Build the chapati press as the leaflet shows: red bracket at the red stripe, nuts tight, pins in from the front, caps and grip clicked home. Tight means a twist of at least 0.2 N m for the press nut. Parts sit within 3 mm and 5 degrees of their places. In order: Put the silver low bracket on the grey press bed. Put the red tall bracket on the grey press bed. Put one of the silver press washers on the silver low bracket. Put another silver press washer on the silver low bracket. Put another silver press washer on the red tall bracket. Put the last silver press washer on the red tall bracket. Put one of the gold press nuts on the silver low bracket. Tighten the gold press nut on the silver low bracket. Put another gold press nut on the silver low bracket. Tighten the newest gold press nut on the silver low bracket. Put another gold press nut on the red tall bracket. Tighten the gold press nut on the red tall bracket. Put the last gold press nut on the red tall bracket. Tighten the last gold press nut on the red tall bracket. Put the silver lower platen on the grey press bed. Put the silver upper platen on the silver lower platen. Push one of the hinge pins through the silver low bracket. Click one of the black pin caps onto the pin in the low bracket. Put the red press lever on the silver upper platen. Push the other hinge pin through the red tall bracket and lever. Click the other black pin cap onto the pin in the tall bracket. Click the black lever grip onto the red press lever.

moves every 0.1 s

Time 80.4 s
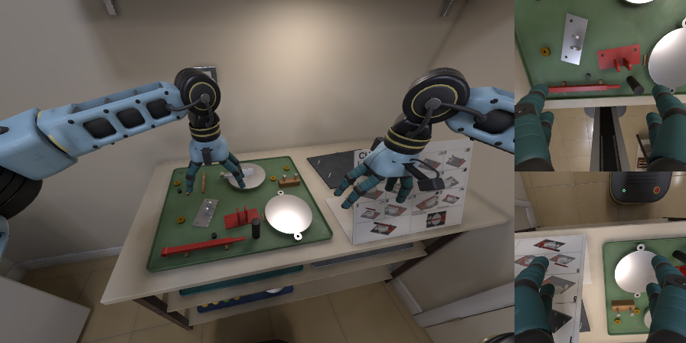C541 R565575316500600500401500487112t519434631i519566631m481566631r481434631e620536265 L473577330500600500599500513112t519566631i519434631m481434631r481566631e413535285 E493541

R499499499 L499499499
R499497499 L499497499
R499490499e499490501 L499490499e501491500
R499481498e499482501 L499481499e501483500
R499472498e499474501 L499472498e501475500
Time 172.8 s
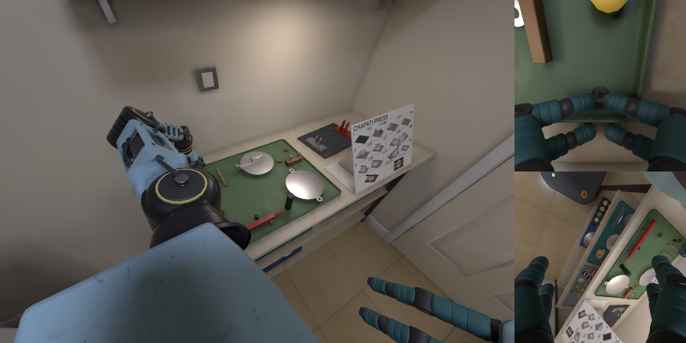C546 R550569250481592534418466546112t519434631i519566631m481566631r481434631e586512159 L421653398500600500412500453005t519510609i519489609m481489609r481511609e431555335 E560546

Lt500495500i500505500m500505500r500495500
Lt500496500i500505500m500505500r500495500
Li500504500
L500500499t500498499i500502499m500501499r500499499
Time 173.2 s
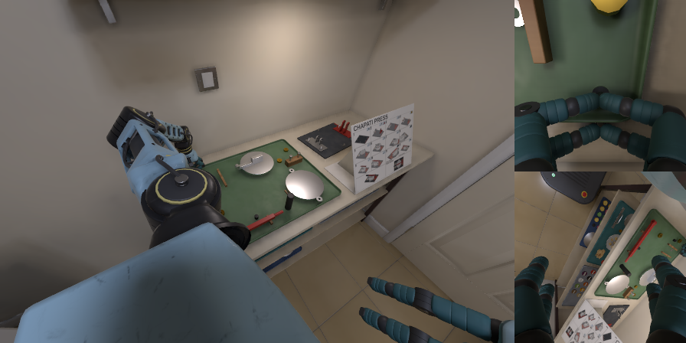C546 R550569250481592534418466546112t519434631i519566631m481566631r481434631e586512159 L421653398500600500412500453000t519506610i519493610m481494609r481507609e431555335 E560546

Lt500497498i500503498m500502498r500498498
Lm500503498
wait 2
Lt500500499i500501498m500501499r500499499
Lt500506499i500495499m500495500r500505500
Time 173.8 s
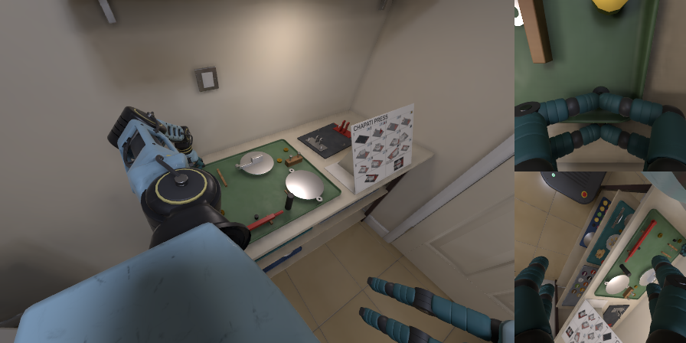C546 R550569250481592534418466546112t519434631i519566631m481566631r481434631e586512159 L421653398500600500412500453000t519506609i519493609m481494609r481507609e431555335 E560546

Lt500513500i500487500m500487501r500512501
Lt500515500i500485500m500485500r500514500
Lt500512500m500488500r500511500
Lt500506500i500495500
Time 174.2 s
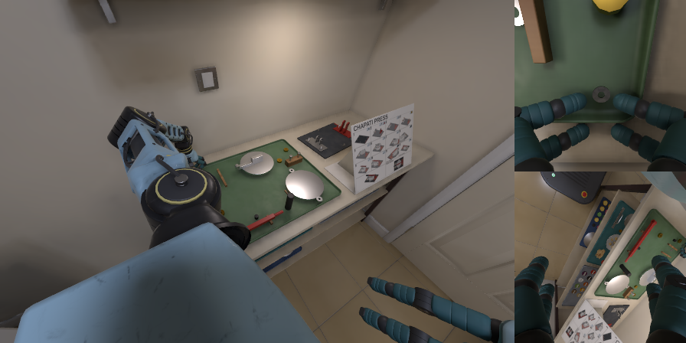C546 R550569250481592534418466546112t519434631i519566631m481566631r481434631e586512159 L421653398500600500412500453026t519520609i519479609m481480609r481520609e431555335 E560546

Lt500503500
hold
L499499498
Lt500502501
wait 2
L500481498t500502501
L500461498
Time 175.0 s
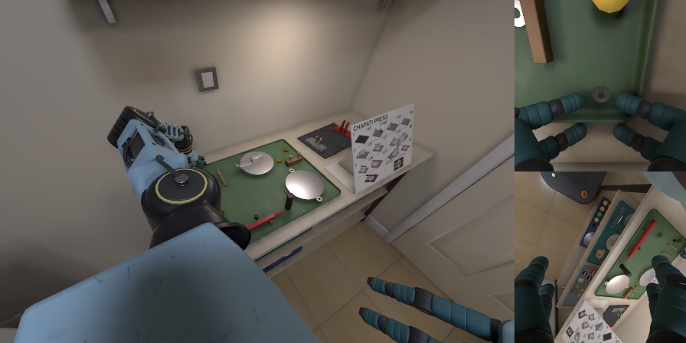C546 R550569250481592534418466546112t519434631i519566631m481566631r481434631e586511159 L421652398500600500412500453028t519522609i519478609m481478609r481522609e430555334 E560546

L499444499
L499441499t500499500
L500457499
hold
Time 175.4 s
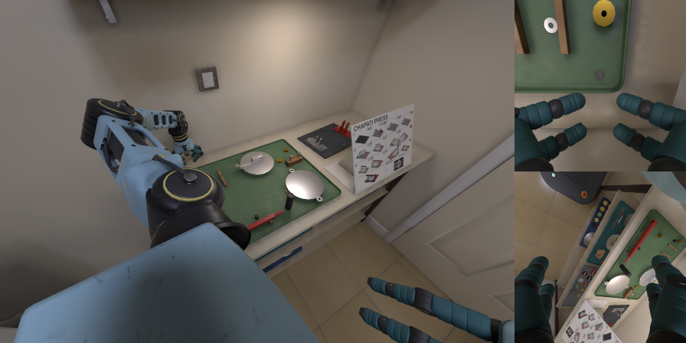C546 R550569250481592534418466546112t519434631i519566631m481566631r481434631e586512160 L421635398500600501412500453028t519522610i519478609m481478609r481522609e424547328 E560546

L501492500
hold
hold
hold
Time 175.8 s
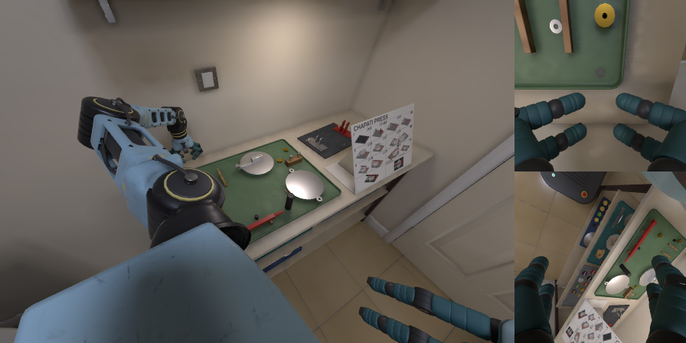C546 R550569250481592534418466546112t519434631i519566631m481566631r481434631e586511159 L421633398500600500412500453028t519522609i519478609m481478609r481522609e424546328 E560546

L500501497500495500500t500495500i500505500m500505500r500495500
L500502496500492500500e498504499
L500502497500492500500t500495500i500505500m500505500r500495500e499503500
Lt500498499i500503499m500503499r500497499
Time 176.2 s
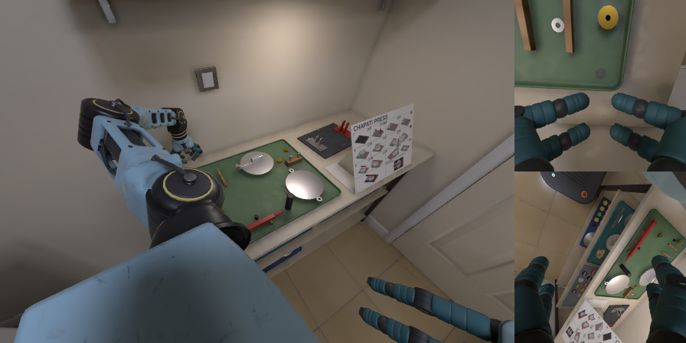C546 R550569250481592534418466546112t519434631i519566631m481566631r481434631e586512159 L421634398500600500415500447019t519517609i519483609m481482609r481518609e424547327 E560546

L500500498500498500500t500494496i500509495m500509495r500491495
Lt500497498i500504498m500503498r500497498
Lt500495497i500507496m500507496r500493496
Lt500502502i500496503m500497503r500503503
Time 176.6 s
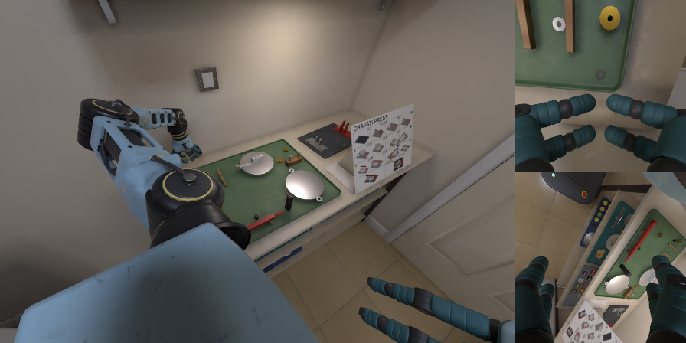C546 R550569250481592534418466546112t519434631i519566631m481566631r481434631e586512159 L421634397500600500416500446009t519513607i519488606m481488606r481512606e424547327 E560546

L499508499i500496503
L499524499
L500538500
L500543500500500500500
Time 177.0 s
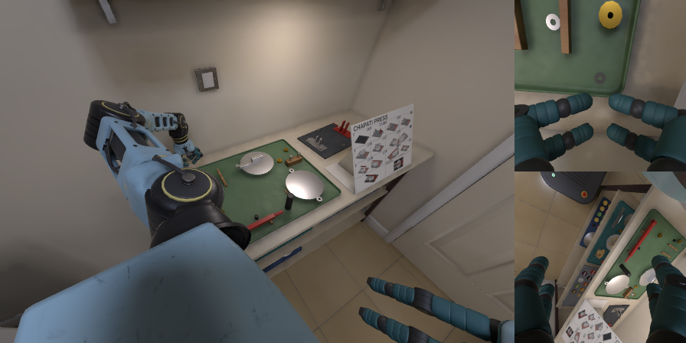C546 R550569250481592534418466546112t519434631i519566631m481566631r481434631e586512159 L421640397500600500416500446014t519515609i519485609m481485609r481515609e426550330 E560546

L500538500
L500528499
L500517499
hold
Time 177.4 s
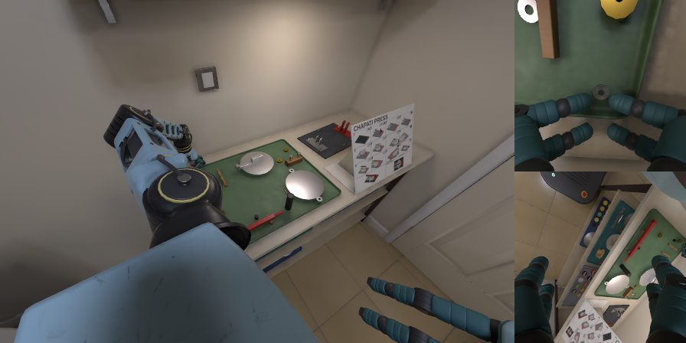C546 R550569250481592534418466546112t519434631i519566631m481566631r481434631e586512159 L421652397500600499416500445015t519515609i519485609m481485609r481515609e430554334 E560546

hold
L500500499
hold
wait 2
L499500498
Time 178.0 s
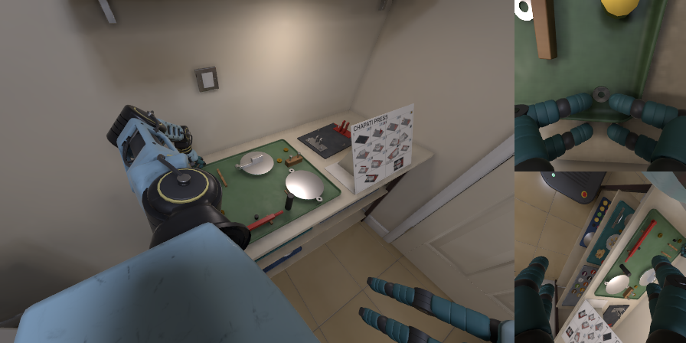C546 R550569250481592534418466546112t519434631i519566631m481566631r481434631e586512159 L421653398500600500416500446015t519515609i519485609m481485609r481515609e431555335 E560546

L499501498
L499502499
L500503499
L500504499
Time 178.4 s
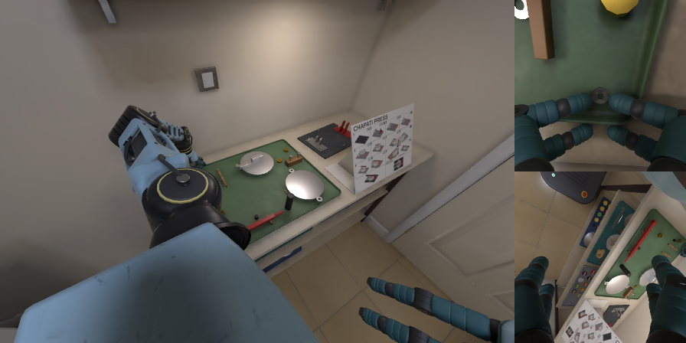C546 R550569250481592534418466546112t519434631i519566631m481566631r481434631e586512159 L420654398500600500416500445014t519515608i519485609m481485609r481515609e432555335 E560546

L500504499
L500499499
L500498499t500501502
hold
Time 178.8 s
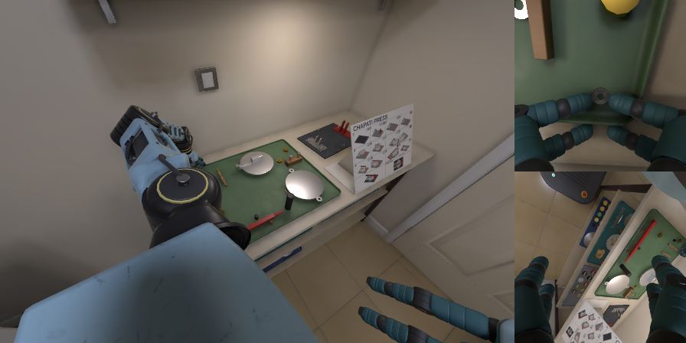C546 R550569250481592534418466546112t519434631i519566631m481566631r481434631e586511160 L420654398500600499416499445014t519515609i519485609m481485609r481515609e432555336 E560546

hold
Lt500501501
hold
Lt500495500i500505500m500505500r500495500
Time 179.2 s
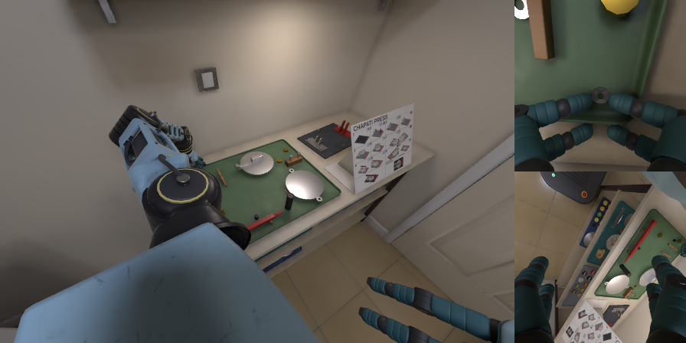C546 R550569250481592534418466546112t519434631i519566631m481566631r481434631e586512159 L420653398500600500416500445015t519515609i519485609m481485609r481515609e432555336 E560546

hold
Lt500495500i500505500m500505500r500495500
Lt500495500i500505500m500505500r500495500
Lt500499500i500501500m500505500r500495500
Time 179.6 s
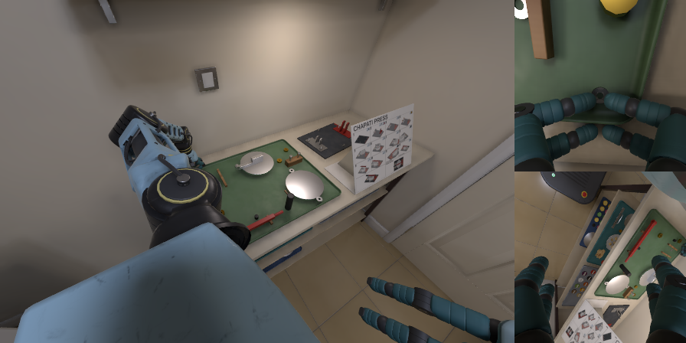C546 R550569250481592534418466546112t519434631i519566631m481566631r481434631e586512159 L420653398500600500416500445007t519511610i519488610m481491609r481509609e432555336 E560546

Lt500500499m500505500r500495500
Lt500498498i500503498m500501499r500499499
Lt500496497i500505496m500502497r500498497
Li500505497m500502497
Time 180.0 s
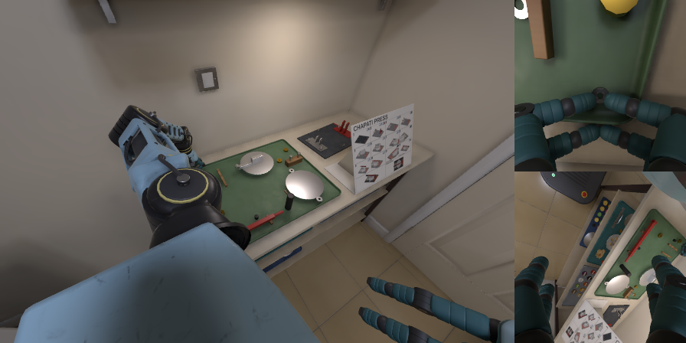C546 R550569250481592534418466546112t519434631i519566631m481566631r481434631e586512159 L420653398500600500416500446007t519511610i519488610m481493608r481507608e432555335 E560546

hold
hold
Lt500498499i500503498m500502499r500498499
Li500502499
hold
Lt500499500m500503499r500497499
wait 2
Li500502499m500503498
Li500501500m500502499r500498499
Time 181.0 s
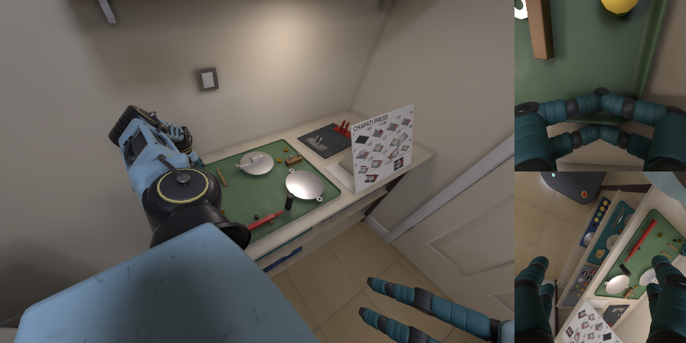C546 R550569250481592534418466546112t519434631i519566631m481566631r481434631e586512159 L420654398500600500416500445000t519507608i519493607m481494608r481506608e432555335 E560546

Lt500503501i500497501m500497500r500503500
Lt500507501i500493501m500492500r500508500
Lt500508502i500492502m500491501r500509501
Lt500506501
hold
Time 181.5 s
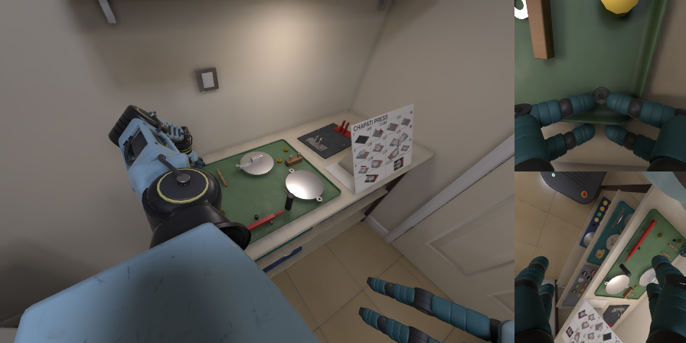C546 R550569250481592534418466546112t519434631i519566631m481566631r481434631e586512159 L420654398500600500416500445012t519514609i519486609m481486609r481514609e432555335 E560546

Lt500502500i500498500
hold
hold
Lt500501500
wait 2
L500480498
L500461498
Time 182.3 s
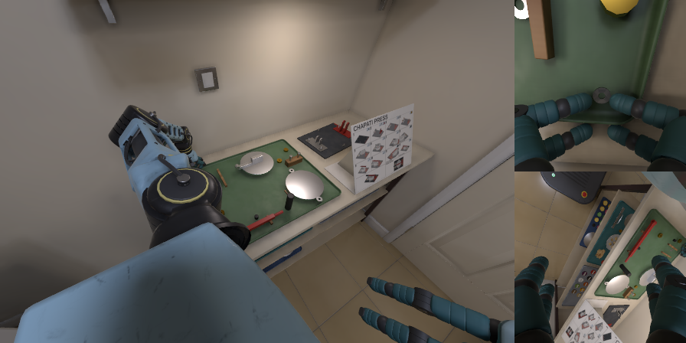C546 R550569250481592534418466546112t519434631i519566631m481566631r481434631e586512159 L420653397500600499416500446016t519516609i519484609m481485609r481516609e431554335 E560546

L499444499
L499442499t500499500
L500457499
L500476499
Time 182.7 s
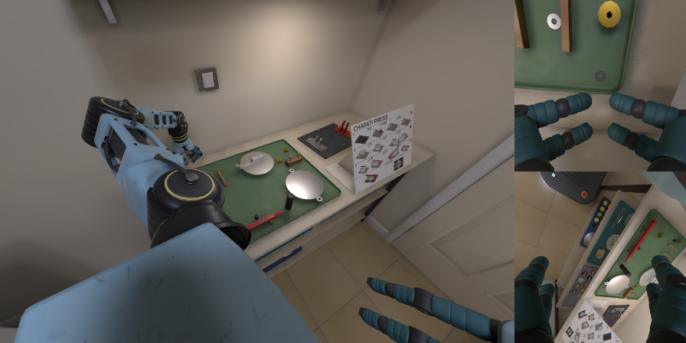C546 R550569250481592534418466546112t519434631i519566631m481566631r481434631e586512160 L420635398500600500416500446015t519516609i519484609m481484609r481516609e425547329 E560546

hold
L500498500
hold
hold
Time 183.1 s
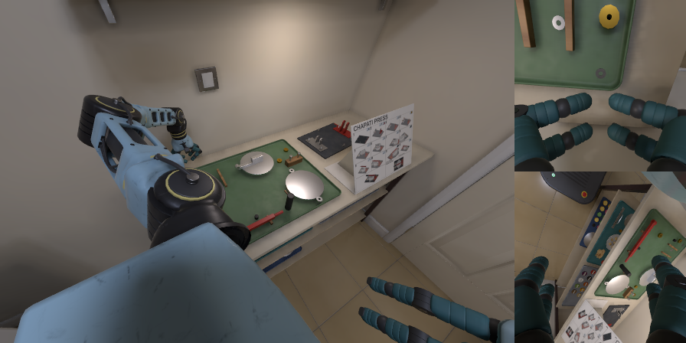C546 R550569250481592534418466546112t519434631i519566631m481566631r481434631e586511159 L420634398500600500416500446015t519515609i519484609m481484609r481516609e425546328 E560546

hold
L500516498
L500533497e507515509
L500545497e511520513
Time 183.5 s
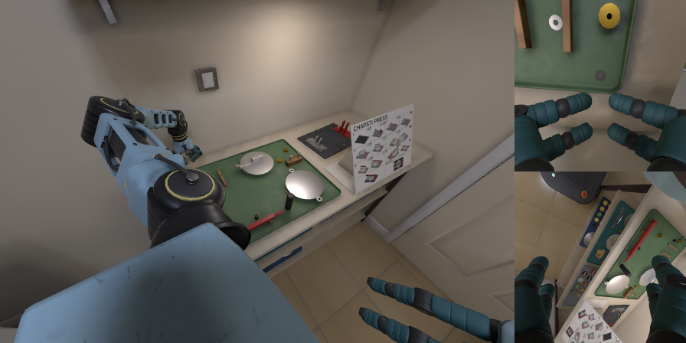C546 R550569250481592534418466546112t519434631i519566631m481566631r481434631e586512160 L420638398500600500416500446015t519515609i519484609m481484609r481516609e426548330 E560546

L500543498e513519515
Re501501501 L500534499e513516512
L500524499
hold
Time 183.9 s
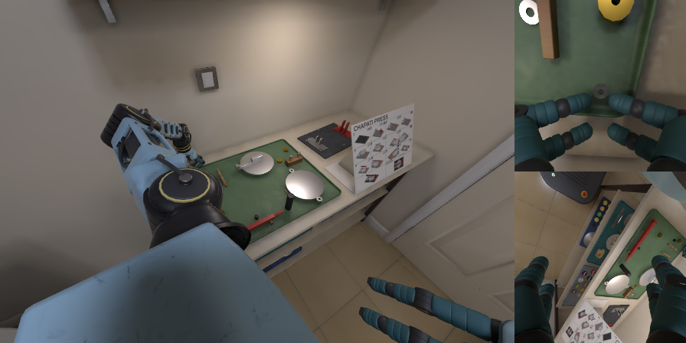C546 R550569250481592534418466546112t519434631i519566631m481566631r481434631e586512159 L421651397500600500416500445015t519515609i519484609m481484609r481516609e430554334 E560546

L499505499
hold
hold
L500499498
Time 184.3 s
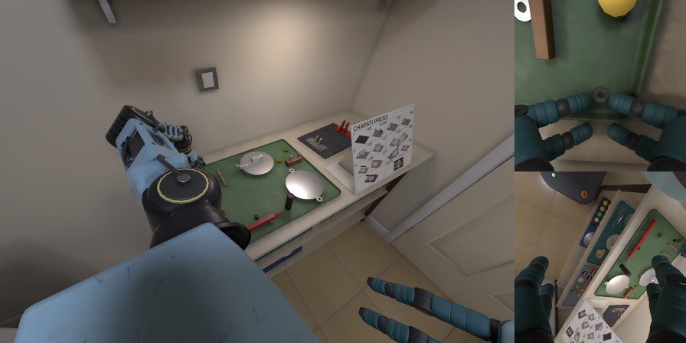C546 R550569250481592534418466546112t519434631i519566631m481566631r481434631e586512159 L420652397500600500416500446015t519515609i519484609m481484609r481516609e431555335 E560546

hold
hold
hold
L500499499
L499500500
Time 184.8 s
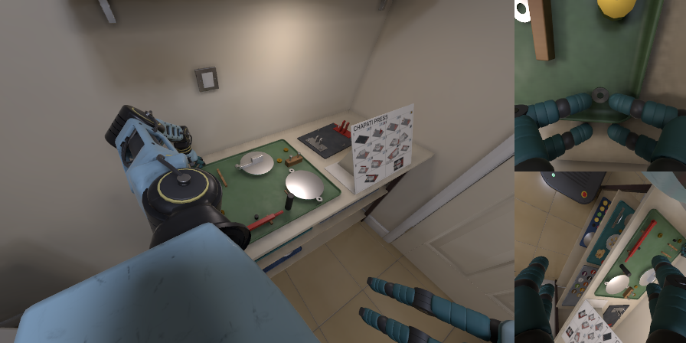C546 R550569250481592534418466546112t519434631i519566631m481566631r481434631e586512159 L420652397500600500416500445015t519515609i519484609m481484609r481516609e430554334 E560546

L499501500
L499503500
L500504499
L500505499
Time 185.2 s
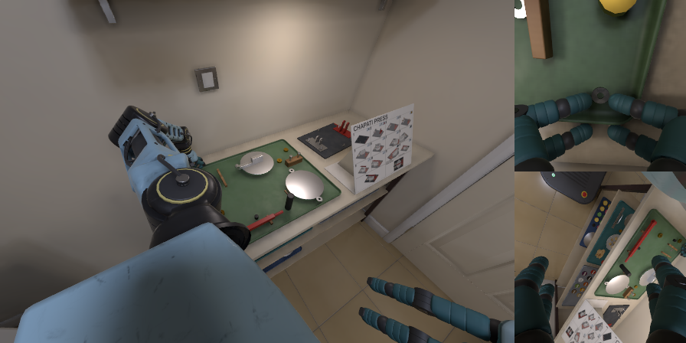C546 R550569250481592534418466546112t519434631i519566631m481566631r481434631e586512159 L420654398500600500416500445015t519515608i519484609m481484609r481516609e431555335 E560546

L500499499
Lt500501501
hold
Lt500501501
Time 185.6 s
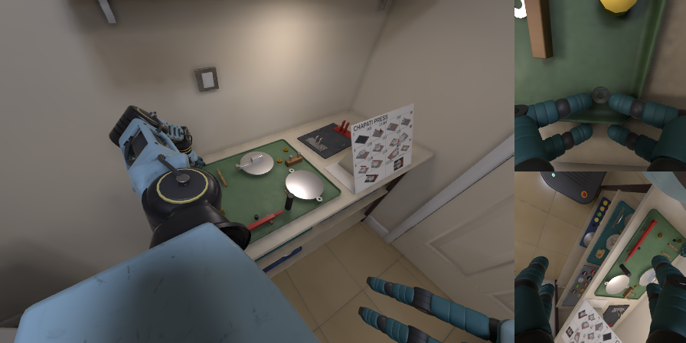C546 R550569250481592534418466546112t519434631i519566631m481566631r481434631e586512159 L420654398500600499416500445015t519515609i519484609m481484609r481516609e432555335 E560546

hold
L500499498
Lt500498501i500502500m500503500r500497500
Lt500495500i500505500m500505500r500495500
Lm500505500r500495500
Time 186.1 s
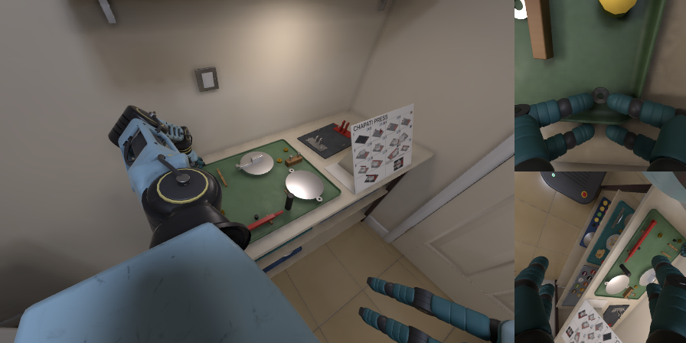C546 R550569250481592534418466546112t519434631i519566631m481566631r481434631e586512159 L420653398500600500416500446010t519513609i519487609m481487609r481513609e432555335 E560546

Lt500495500i500505500m500505500r500495500
Lt500495500i500505500m500505500r500495500
Lt500495500i500505500m500505500r500495500
Lt500495500i500505500m500505500r500495500
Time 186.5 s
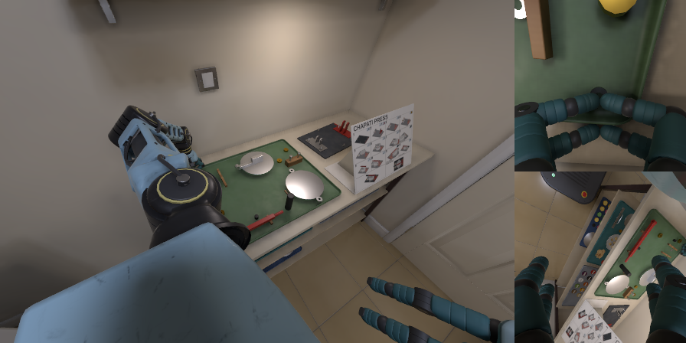C546 R550569250481592534418466546112t519434631i519566631m481566631r481434631e586512159 L420654397500600500416500446000t519507609i519492609m481493609r481507609e432555335 E560546

Lt500499499i500502499m500502499r500498499
Lt500499499i500502498m500502498r500498498
Lt500498499i500503498m500503498r500497498
hold
Lt500498499m500503498
hold
Lm500503498r500497498
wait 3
Lt500502499i500499499m500499499r500501499
Lt500507500i500494500m500494500r500506500
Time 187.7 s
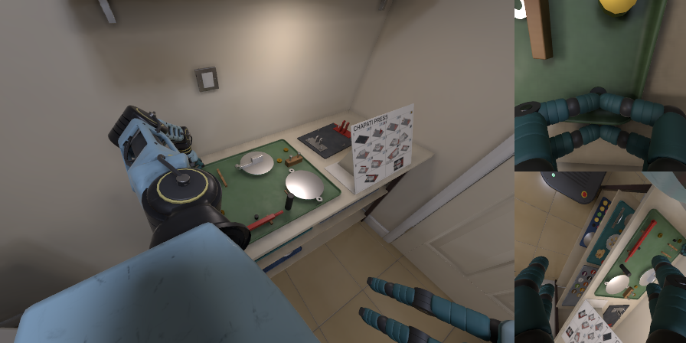C546 R550569250481592534418466546112t519434631i519566631m481566631r481434631e586512159 L420654397500600500416500446000t519506609i519493609m481494609r481506609e432555335 E560546

Lt500509500i500491500m500491500r500509500
hold
hold
Lt500503501
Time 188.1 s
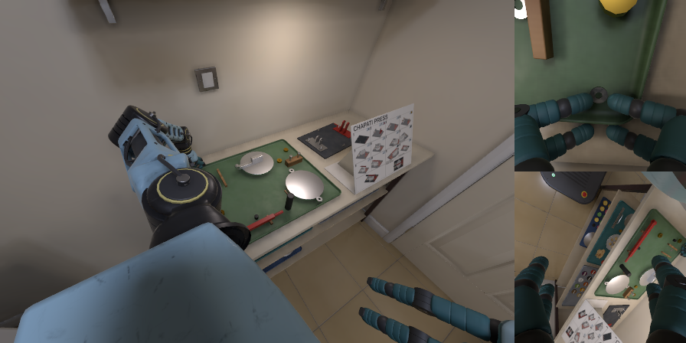C546 R550569250481592534418466546112t519434631i519566631m481566631r481434631e586512159 L420653398500600500416500445014t519515609i519485609m481485609r481515609e431555335 E560546

hold
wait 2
L500481498t500501500
L500462498
L499444499
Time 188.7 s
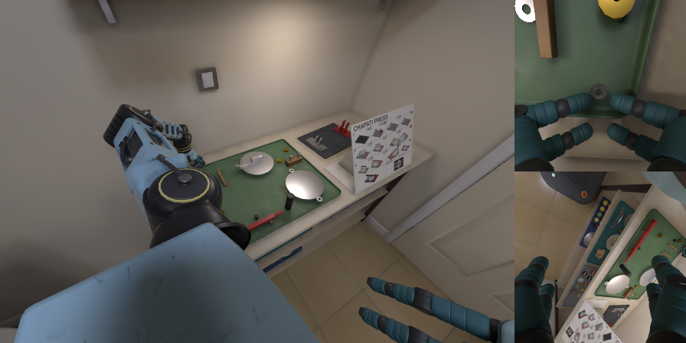C546 R550569250481592534418466546112t519434631i519566631m481566631r481434631e586512159 L420649397500600500416500446016t519517609i519484609m481485609r481515609e429553333 E560546

L499442499t500499500
L500457499
L500477499
hold
